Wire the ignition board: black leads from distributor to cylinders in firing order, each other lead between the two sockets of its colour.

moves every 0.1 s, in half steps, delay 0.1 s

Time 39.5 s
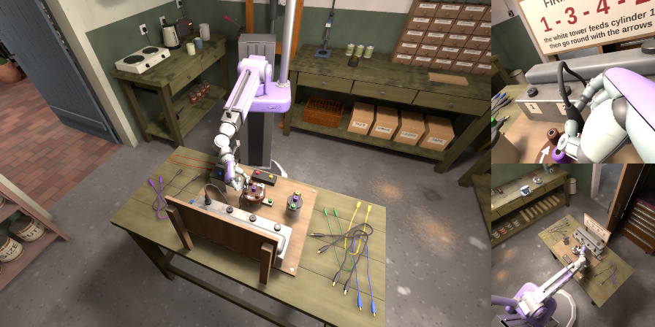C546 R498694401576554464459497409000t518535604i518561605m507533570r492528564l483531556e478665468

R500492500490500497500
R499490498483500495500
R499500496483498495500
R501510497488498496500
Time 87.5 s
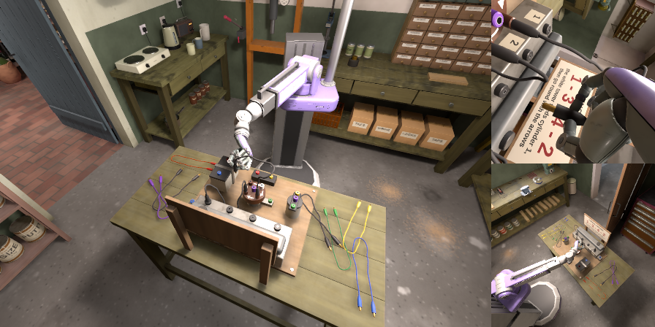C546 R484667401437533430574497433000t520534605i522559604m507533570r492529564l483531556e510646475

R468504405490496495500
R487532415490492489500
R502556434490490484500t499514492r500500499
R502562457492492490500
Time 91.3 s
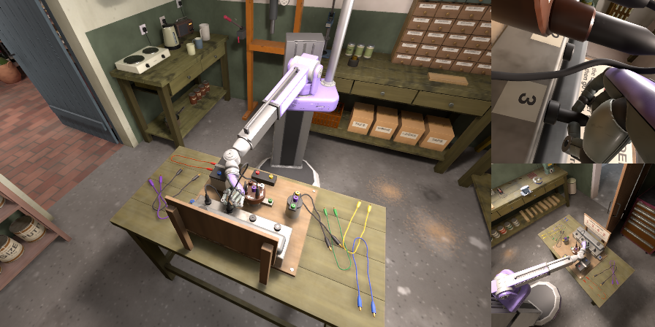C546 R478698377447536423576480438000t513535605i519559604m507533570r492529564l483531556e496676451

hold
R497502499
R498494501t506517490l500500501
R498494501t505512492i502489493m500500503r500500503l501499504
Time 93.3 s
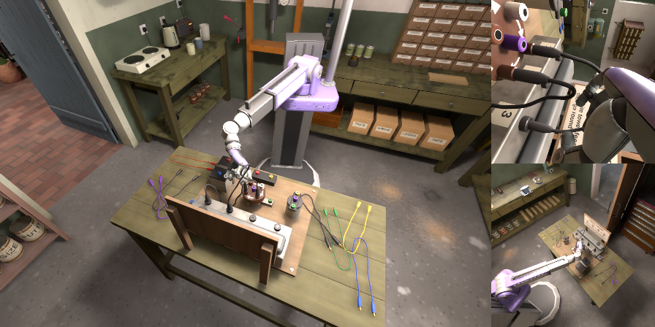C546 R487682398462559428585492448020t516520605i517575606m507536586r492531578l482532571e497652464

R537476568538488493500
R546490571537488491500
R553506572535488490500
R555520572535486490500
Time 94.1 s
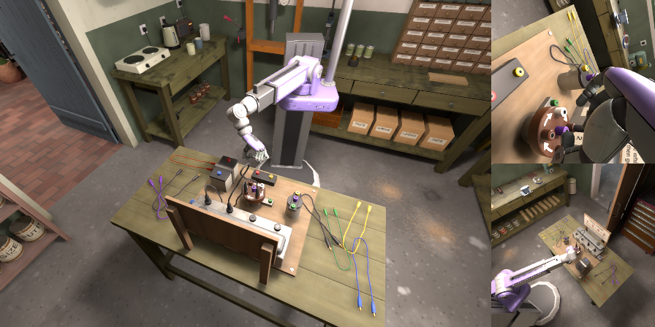C546 R507686429482591463593504464020t516520605i517575606m507536586r492531578l482532571e505638473

R529524534531482491500
R521518522525486493500
R514514514520490495500
R507508508511494496500
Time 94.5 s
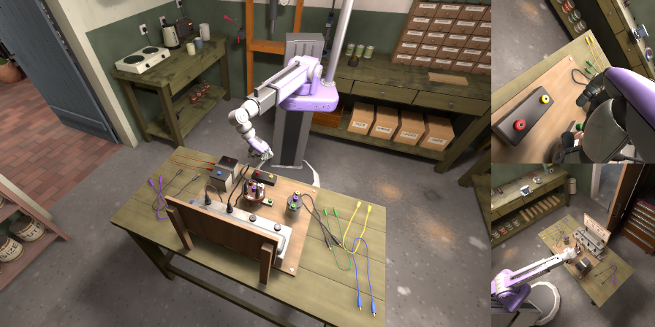C546 R513691436490598482597506475020t516520605i517575606m507536586r492531578l482532571e506639469

hold
hold
hold
B502502500
B506508500
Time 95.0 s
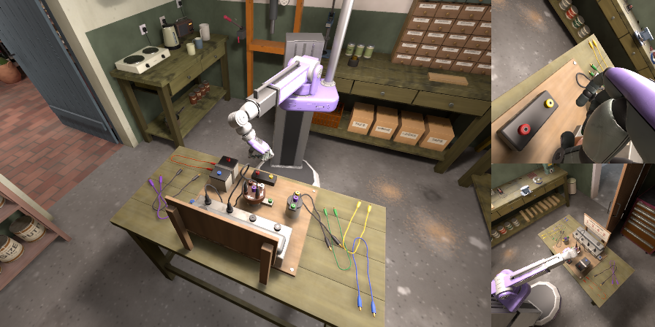C546 R514692437491598485597505477020t516520605i517575606m507536586r492531578l482532571e506640467

B512516500
B518524500
B524531500
B529538500
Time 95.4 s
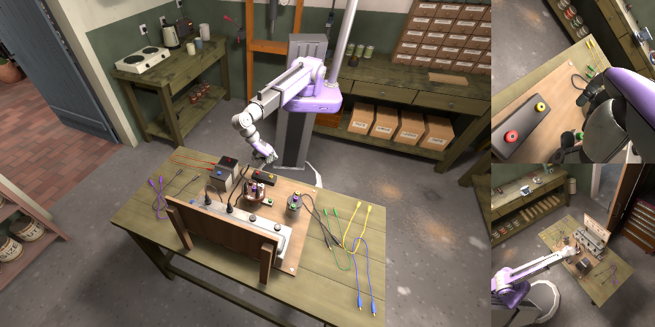C546 R519692432491598484597505477020t516520605i517575606m507536586r492531578l482532571e511640462

B532543501
B536548501
B539551500
B540552500
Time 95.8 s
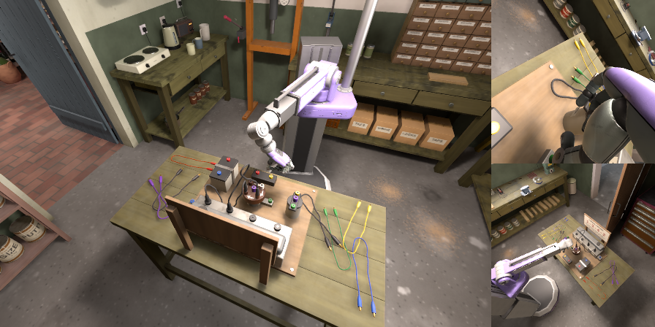C546 R536692415491598484597505477020t516520605i517575606m507536586r492531578l482532571e528640445

B540553501
B539552501
B538550500
B536546500
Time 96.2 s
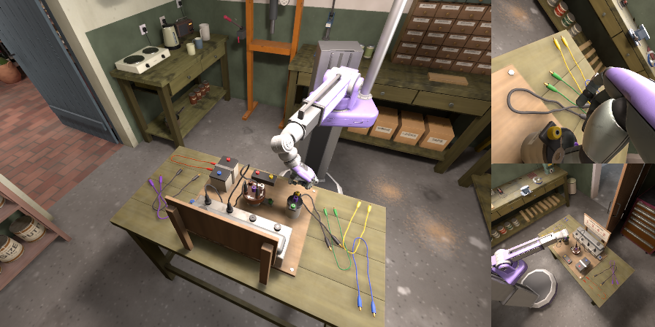C546 R557692395491598485597505477020t516520605i517575606m507536586r492531578l482532571e549640425

B531541500
B527536500
B521528500
B516521500
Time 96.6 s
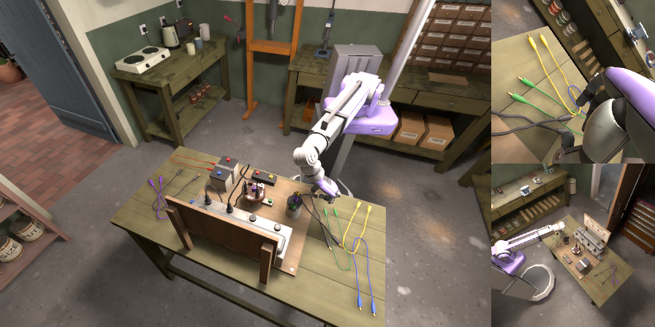C546 R574692379491598485597505477020t516520605i517575606m507536586r492531578l482532571e566640409

B510513500
hold
hold
R499500503i500499500 B500500500
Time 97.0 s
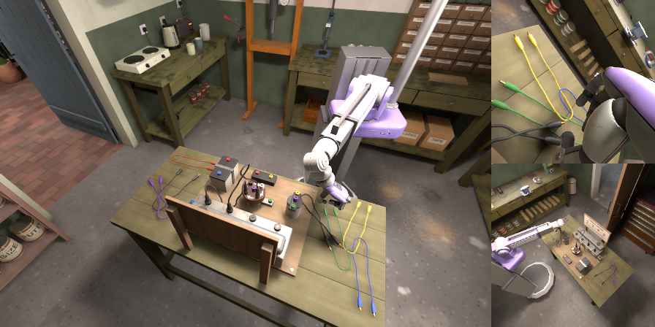C546 R580692373491598485597505477020t516520605i517575606m507536586r492531578l482532571e572640404

R503514503508496497500t501503499i501496500
R508530506516494497500t501504499i501495500
R515556512523490494500t501504499i501494500
R519578519529484492500t500504499i500495499
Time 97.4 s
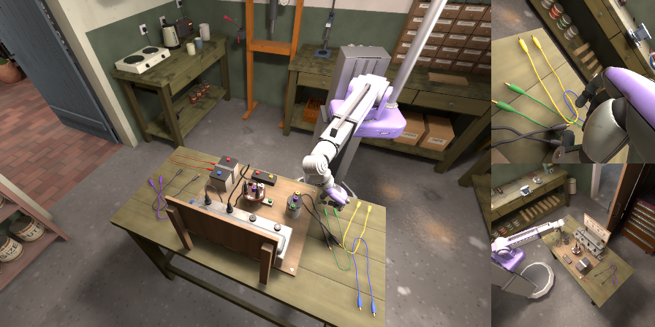C546 R581695374493599490598505480017t517523605i517572606m507536586r492531578l482532571e571643401

R518584521531484491500
R518582521533484492500t500503500
R517570517533484492500t500503500i500499500
R512562515532486493500t500499500i500499500
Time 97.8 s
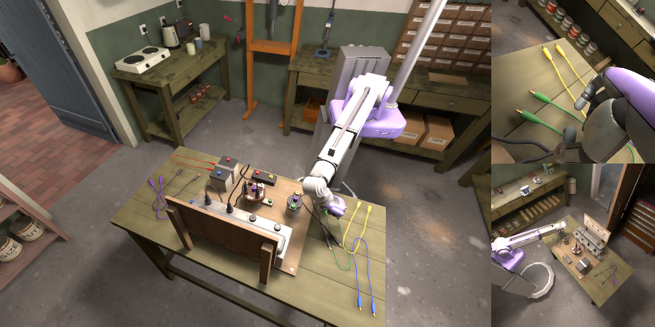C546 R585713379499599512600502492010t517527604i518567605m507536586r492531578l482532571e572659392

R508556510520492497500t500503499i501494498m500499498r500499497l501500498
R505550507t500501500i500499500m499500501r500500499l501500500
R501530504t501503499i501497499m499500500r500500499l501500500
R499508503500500500500t500500501i499503501m500500501r500500501l500500501
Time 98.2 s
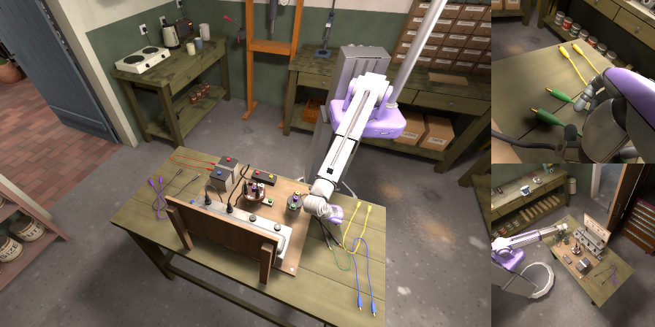C546 R587726382500596528600500499006t517529603i518564604m507536585r492531577l482532569e572673385

R498498501m500500501l500500501
hold
R499500504t500499500
R501506521500498500500
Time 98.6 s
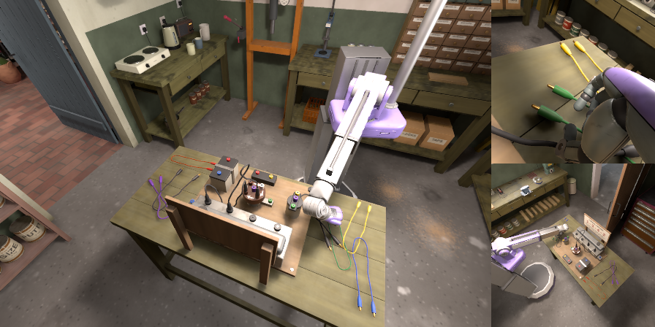C546 R587727382500596528600500499007t517530604i518566605m506536587r492531579l482532570e572674385

R502516535502498499500
R502526535503498501500
R502532525503498501500
R503522514
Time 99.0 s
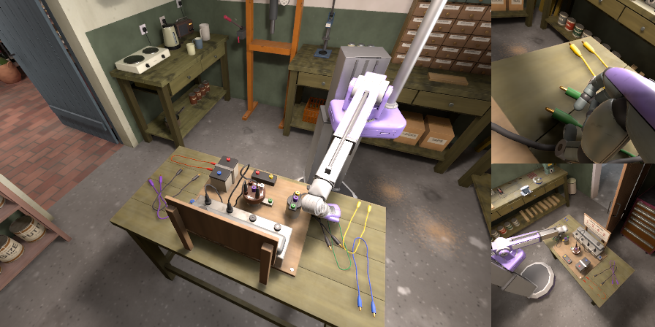C546 R587731388500596529600500501007t517529604i518566605m506536587r492531579l482532570e573677390

R500508506
Rt501502500i500498500
Rt501505500i501495499
hold
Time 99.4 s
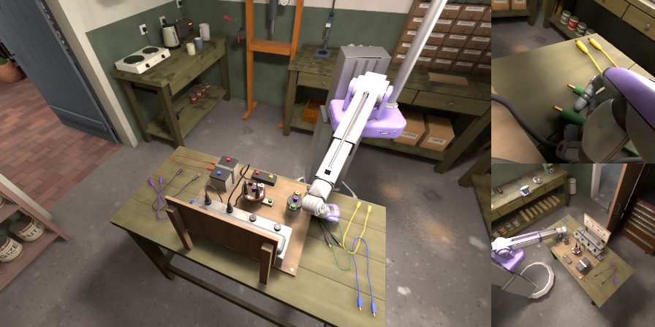C546 R587733389499596529600501501007t516529604i518566605m506536587r492531579l482532570e573679390

Ri500495499
Rt501499500i500496500
Ri500496500
Ri501495499
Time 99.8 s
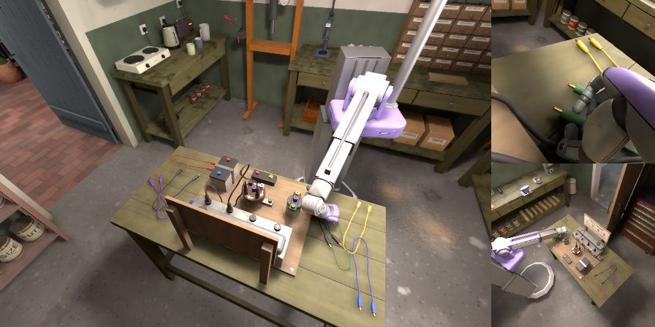C546 R587733389499596529600501501003t516530604i519560604m506536587r492531579l482532570e573679390

Rt501500500i501495498
Ri501495498
Ri500498499
Rt501503499i500498499m500500499r500500499
